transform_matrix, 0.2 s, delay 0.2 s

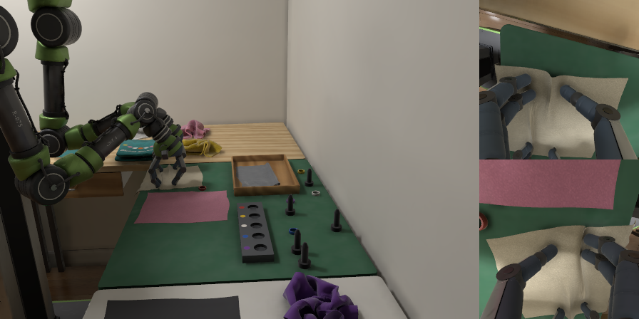R 414 75 17, 0 0 -100, -100 -8 0, 33, tips 0 -11 145, 12 41 146, -12 38 146. L 403 222 17, -1 0 -100, 99 14 -1, 35, tips 0 10 145, 12 -45 146, -12 -39 147. Base. Camera 589 -1149 509, 4 94 -33, 100 -5 -2
right matrix: 0.083 -0.997 -0.005 0.414 -0.997 -0.083 -0.001 0.075 0.000 0.005 -1.000 0.017; gripper: 0.033; thumb: 0.000 -0.011 0.145; index: 0.012 0.041 0.146; middle: -0.012 0.038 0.146
left matrix: -0.143 0.990 -0.008 0.403 0.990 0.143 -0.004 0.222 -0.003 -0.009 -1.000 0.017; gripper: 0.035; thumb: 0.000 0.010 0.145; index: 0.012 -0.045 0.146; middle: -0.012 -0.039 0.147
base: 0.000 0.000 0.000

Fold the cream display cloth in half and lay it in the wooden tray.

right matrix: 0.084 -0.996 -0.001 0.416 -0.996 -0.084 0.000 0.075 0.000 0.001 -1.000 0.015; gripper: 0.027; thumb: 0.000 -0.004 0.145; index: 0.012 0.040 0.146
left matrix: -0.144 0.990 -0.004 0.405 0.990 0.144 -0.003 0.222 -0.003 -0.004 -1.000 0.015; gripper: 0.027; thumb: 0.000 0.001 0.145; index: 0.012 -0.045 0.147
